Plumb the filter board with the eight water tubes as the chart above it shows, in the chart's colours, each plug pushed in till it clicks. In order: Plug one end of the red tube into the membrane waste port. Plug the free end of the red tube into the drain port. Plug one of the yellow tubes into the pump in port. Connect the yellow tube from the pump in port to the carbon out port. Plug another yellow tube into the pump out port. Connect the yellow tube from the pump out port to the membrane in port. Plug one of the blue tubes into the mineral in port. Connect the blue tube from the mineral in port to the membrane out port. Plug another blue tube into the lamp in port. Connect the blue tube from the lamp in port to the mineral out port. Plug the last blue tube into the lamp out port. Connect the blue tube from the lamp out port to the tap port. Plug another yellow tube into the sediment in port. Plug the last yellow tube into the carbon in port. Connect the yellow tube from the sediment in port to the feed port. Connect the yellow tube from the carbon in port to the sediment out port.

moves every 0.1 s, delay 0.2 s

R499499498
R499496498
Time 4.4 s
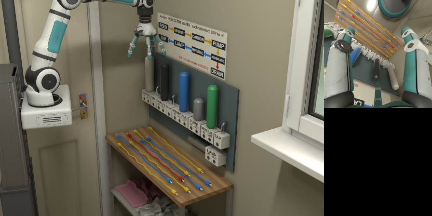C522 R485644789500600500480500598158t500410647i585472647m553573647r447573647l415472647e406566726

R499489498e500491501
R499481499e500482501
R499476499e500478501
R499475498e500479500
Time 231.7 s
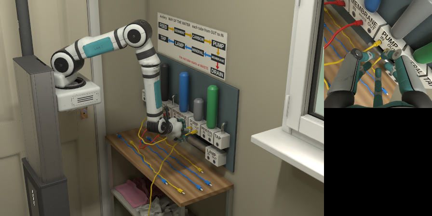C522 R527730746546548575570532436036t500474646i524492646m515521647r485522646l476491647e479601706

R487497492486468489500
R487498493486468489500
R487499494486468489500
R488499494486468489500
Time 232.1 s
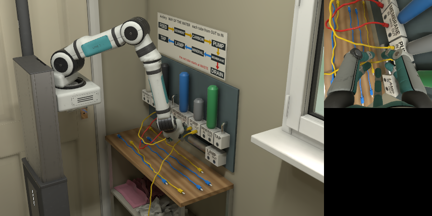C522 R521730742518559579596508472038t500473647i525492646m516522646r484522646l475491646e477598703

R489500495487467490500
R489501496487467491500
R490504497487467492500
R491506498488467492500
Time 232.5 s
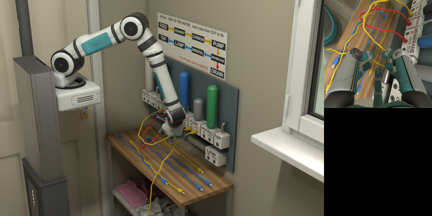C522 R515730739493572569598492519038t500473647i525492646m516522646r484522646l475491646e476594707

R495508500488467493500
R499509503489466493500
R502510505490466493500
R504509506490466493500
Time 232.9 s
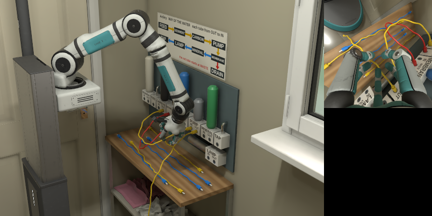C522 R512734738471586543571489569038t500473647i525492646m516522646r484522646l475491646e478593718

R505508507490466493500
R506507507490467493500
R507507507491467494500
R507507507491467495500
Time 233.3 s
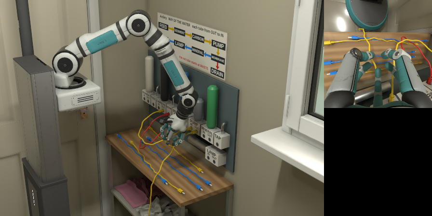C522 R515739740466593513528496596038t500473647i525492646m516522646r484522646l475491646e480595730

R505506506492472496500
R504504504494479497500
R502502502496486498500
R501501501498491499500
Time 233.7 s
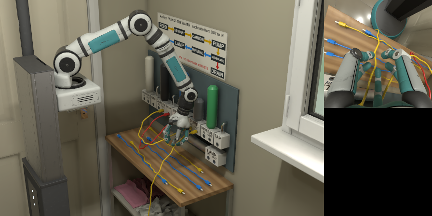C522 R517741742470595491490506599038t500473647i525492646m516522646r484522646l475491646e480597738

R500500501499495500500
R500500500499497500500
hold
hold
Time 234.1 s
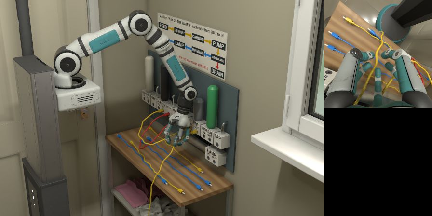C522 R518742742472595485478509597038t500473647i525492646m516522646r484522646l475491646e480598742

hold
R498510499500498500500
R498521499500496500500
R498523500500496500500
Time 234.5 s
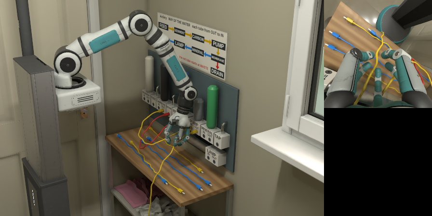C522 R518744742473595484476510597038t500473647i525492646m516522646r484522646l475491646e480599742

R499516500
R499508500500500500500
hold
hold
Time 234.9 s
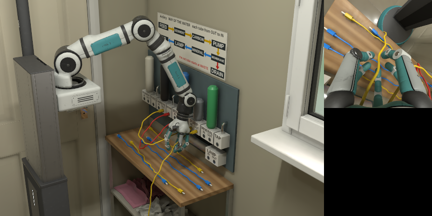C522 R518751742473595483472510596038t500473647i525492646m516522646r484522646l475491646e482604743

R499499499
hold
hold
hold
R500499499
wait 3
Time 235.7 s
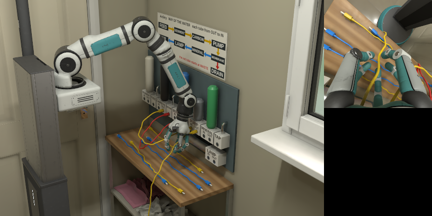C522 R518751742473595483473510596038t500473647i525492646m516522646r484522646l475491646e483605743

R499501500t500503500i497501500m498498500r501498500l503502500
R499503499t500505500i496501500m496495500r503495500l506503500
R499503499t500505500i495501500m494492500r505492500l504502500
R498502499t500505500i495502500m497496500r503496500l505502500
R497501499t500505500i495502500m497496500r503496500l505501500
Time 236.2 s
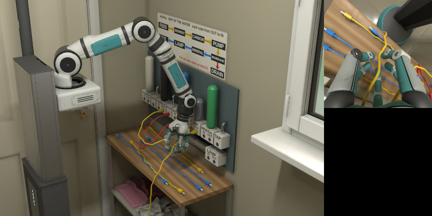C522 R518752742473595483473510596034t500476647i523492647m514520646r485521646l477492647e483606743

R496502498t500501500i499501500m499499500r501499500l501500500
R496502497t500504498i495502497m496494497r504495497l505502497
R496503497t500501500i498500500m499499500r501499500l501501500
R496503498t500502499i497501499m499498499r501498499l503501499
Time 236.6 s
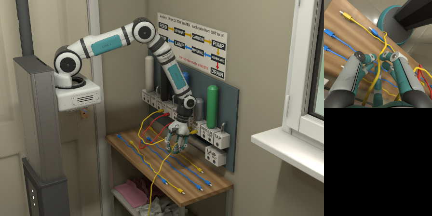C522 R517753742473595483473510596021t500481647i518494647m511515647r489515647l482494647e483606743

R496504498t500503499i496501498m498497498r502497498l504501498
R496504497i495502498m497496498r503496498l505501498
R496503497
R497501498
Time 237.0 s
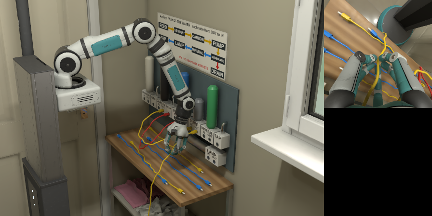C522 R516755741473595483473510596015t500483645i515495645m509512645r491513645l485495645e484607743

Rt500501500
hold
hold
Ri499500499m499498499
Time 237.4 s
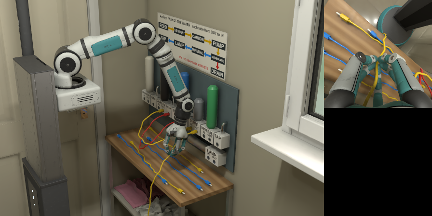C522 R515756740473595483473510596010t500486645i512496644m507510644r493510644l488496644e484607743

R498499499r501499499l501501499
R497499498
R496499497500500499500t500501500i499501500
R495499496501500498500r501499500l501501500
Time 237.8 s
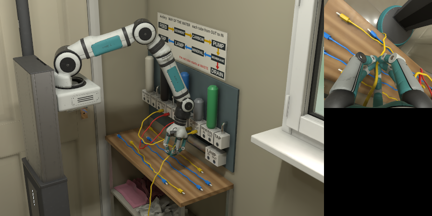C522 R515756740473595483473510596009t500486645i512496644m507509644r493510644l488496644e484607743

R492500494501500499500
R488500491499500501500l502501500
R486499487497500504500t500501499i498501499r502498499
R482498482495499507500m499498499
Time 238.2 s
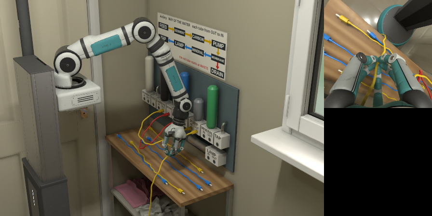C522 R513756738474595484473509596009t500487645i512496644m507509644r493510644l488496644e483606741

R482498482495498508500t500500501i502500502m501501502r499501502l499499502
R489499489t500498501i502499501m502502501r499502501l498499501
Rt500501500i498501499m499498499r502498499l503501499
Rt500500501i500500501m500500501r500500501l500500501
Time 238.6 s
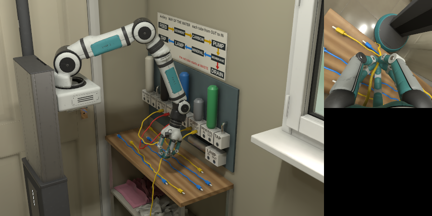C522 R506755732467592478471512595009t500487645i512496645m507510645r492510645l488496645e484606740

Ri501500500m500501500r501500500l500500501
Rt500503499i497501498m498497498r503496498l504502498
Rt500501500i500500501m500500501r501499500l501500500
Rt500501499i500500501m500500501r501499499l502501499
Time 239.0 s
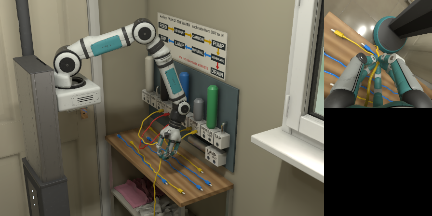C522 R506756731466591477470512595011t500486646i513496646m507510646r492511646l487496646e484606740

Rt500503499i497501499m498497499r503496498l505502498
Rt500501501i500500501m500500501r500500501l500500501
Rt500501500i498501499m499498499r501498499l502501499
Rt500503498i495502497m497495497r503495497l505502497
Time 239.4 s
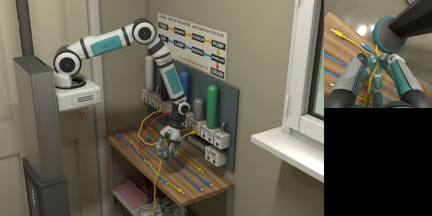C522 R506756731466591477470512595008t500488646i512496646m507510646r493510646l489496646e484606740

Rt500500499i499500500m500500501r500499500l499500500
Rt500500501m501501501r500500501l499500501
Ri501500501m501501501
hold
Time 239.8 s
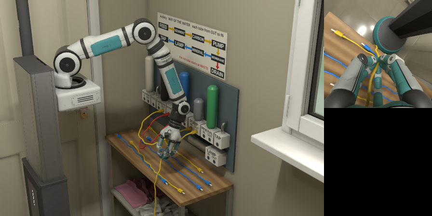C522 R506756731466591477470512595008t500488646i511496646m507509646r493510646l489496646e484606740

hold
hold
Rt500500499l501500499
hold
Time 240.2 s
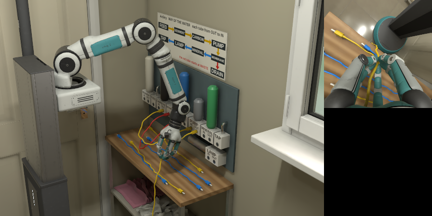C522 R506756731466591477470512595010t500487647i512496647m508510647r492511647l487496647e484606740

Rr501499499
hold
Rr501499499
hold
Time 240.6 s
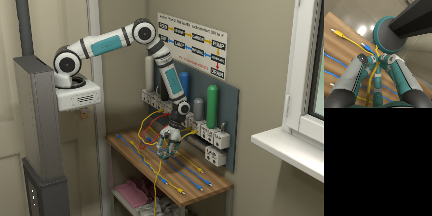C522 R506756731466591477470512595010t500487647i512496647m508510647r492510647l488496647e484606740

hold
hold
hold
Rl501501500
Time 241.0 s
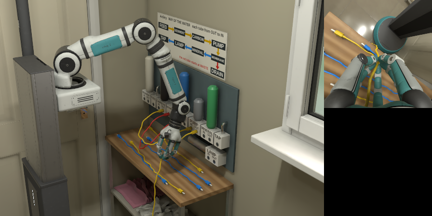C522 R506756731466591477470512595010t500487647i512496647m508510647r492510647l488496646e484606740

hold
Rr502499500
Rr502499499
Rr502498499
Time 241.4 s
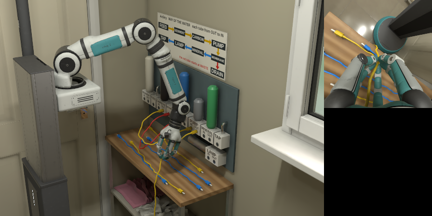C522 R506756731466591477470512595010t500487647i512496647m508510647r492510647l488496647e484606740

hold
hold
R497499499r501499499
R496499498499500501500l500500499
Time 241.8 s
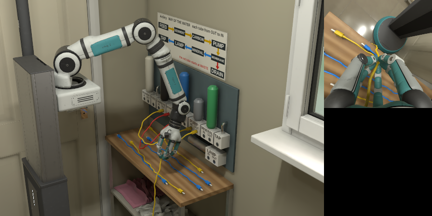C522 R506756731466591477470512595009t500487647i512496647m508510647r493510647l488496647e484606740

R494499497l500499500
R493500498499500502500l500499500
R489500499498500503500l501500500
R484499501498501503500l501500500
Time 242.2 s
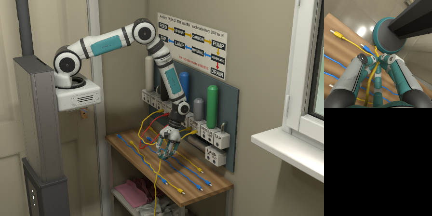C522 R504755731465591476470513594009t500487647i512496647m508510647r493510646l488496646e484606740

R478498507498504503500
R475498512497508504500r501500500
R476498515497513504500l501501499
R477498516498517504500
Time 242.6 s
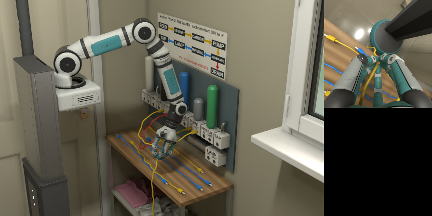C522 R498755732460588475472514595009t500487647i512496647m508510647r493510646l488496647e483606741

R481498515499518503500r500499500
R483498515500518503500
R481497518500518504500
R479497522500518504500
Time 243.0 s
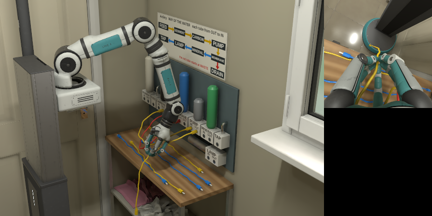C522 R488754740450585483496517598010t500487647i512496647m508510647r493510647l487497646e483606744

R475497526500518505500r501500500l502499500
R471496529500517506500r500500499
R467496529500515506500r500500499
R465496528500513505500
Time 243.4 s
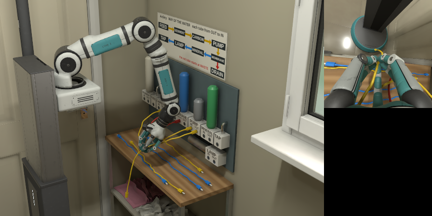C522 R479753751442582497520518596010t500487647i512496647m508510647r493510647l488496647e482606746

R464496526501511505500r501500500
R463496525501510505500
R461497523501508504500
R460497521502506504500r501499500l501501499
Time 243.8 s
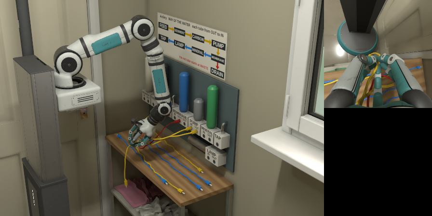C522 R467752762437578507534520592010t500487647i512496647m508511647r492510646l488496647e481605751

R460496519502505504500
R458496518501504503500
R457497517501503500500r501499500
R458497516500502498500
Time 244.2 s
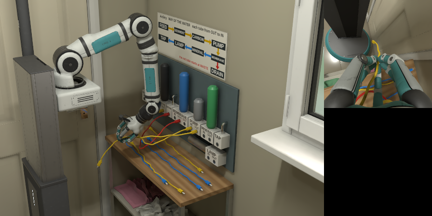C522 R450750772434574514542521588010t500487647i512496647m508511647r492511647l488496647e478603758

R458496515499502496500l501500500
R458496513499501494500
R462496510499501494500
R468497508500501495500
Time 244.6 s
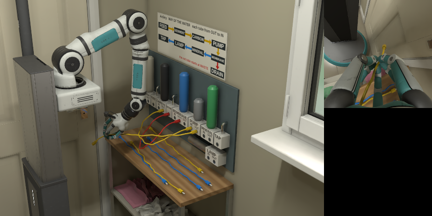C522 R432749780436575515546521587010t500487647i512496647m508511647r492510647l488496647e471600769

R475498505500500496500
R481498503500500497500r501499499
R487498501
R492499500
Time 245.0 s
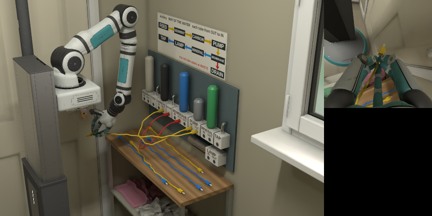C522 R418749784443581514548518586010t500487647i512496647m508511647r492510647l488496647e461597780

R496499500500500500500
hold
R498499499
Rl501500499
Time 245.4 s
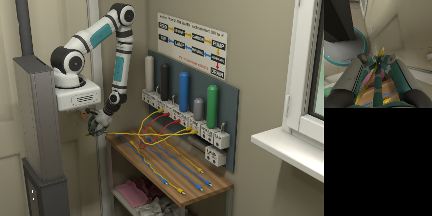C522 R415748785444581514548518586010t500487647i512496646m508511647r492510647l488496647e458596783

Rr501499499
hold
hold
Rt500498500i503499501m501501499r500501499l499499499
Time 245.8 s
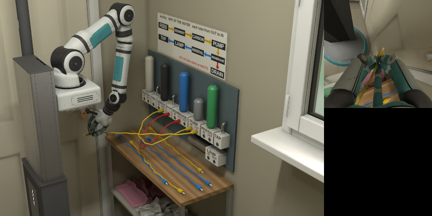C522 R414748785444582514548518586010t500487646i511496646m508511647r492510647l488496647e458596784

R498500499i504498501m501502499r499502499l498499499
R495500500i505498502
R493500500i506498502m501501500r499502500l498499501
R493500500i507498503
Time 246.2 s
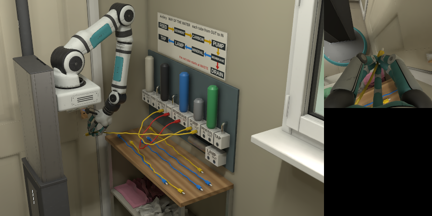C522 R414748785444581514548518586013t500485646i511496645m508512646r492511646l487496646e458596784

R493500500l500500501
R495500500i501500500l501501500
R496500500i498501499r501499500l502501499
Rr501498500
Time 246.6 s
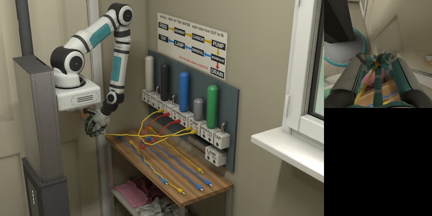C522 R411749786444581514548518586015t500485647i517494648m509512646r490514646l484494647e456597786

Rl503501499
hold
Ri498501499r502497499
R499499499l503502498
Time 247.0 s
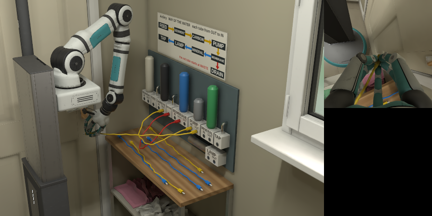C522 R411749786444581514548518586015t500485646i516495647m509512646r490514647l484495647e455597787

Rr502496499l504502498
hold
hold
Ri498500499r502496498
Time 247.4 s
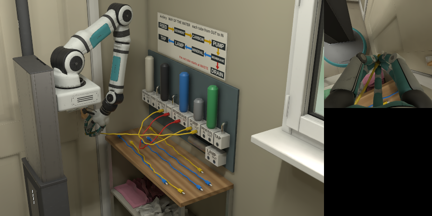C522 R411749786444581514548518586015t500485647i515495647m509512646r491513648l485495647e455597787

Ri498500500
hold
Rl504503498
Rr502496497
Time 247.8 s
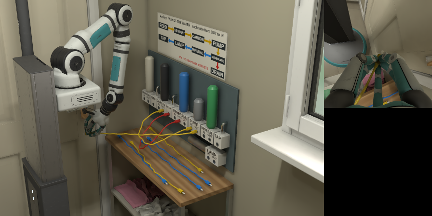C522 R411749786444581514548518586015t500485646i515495647m509512646r491513647l485494647e455597787

Ri498501499l503503498
Rt500504500i499501499m498497500r501498499l501501499
R500499499t500505500r500499499
R502499498t500505500i499500500m497496500r500499500l501501500
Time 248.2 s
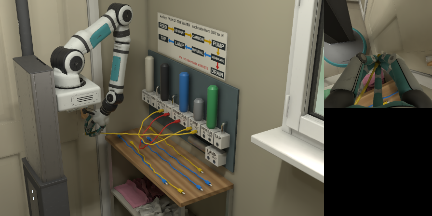C522 R411749786444581514548518586014t500485647i514495647m509512646r491513647l485495647e455597787

R504499498t500502498i496501498m498497498r503495497l504502498
R508499497499500499500t500514490i480506487m488483486r514480485l522507486
R513498497497501497500t500523483i469510475m481474474r521471473l533511474
R518495498494503493500i472509478m482475476r519473476l530511476
